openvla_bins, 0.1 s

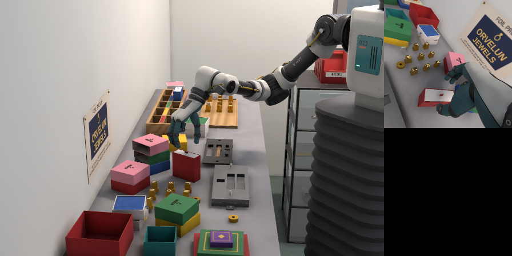R -18 45 1673, 6 97 22, -86 16 -48, 56, tips 15 11 125, 24 82 126, 6 81 125, -10 40 65, -21 39 59. Base. Camera 738, 0 -94 -34

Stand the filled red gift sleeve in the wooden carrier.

127 127 128 133 109 125 136 128 128 128 128 128 128 128 128 128 128 128 128 128 128 128 128 128 128
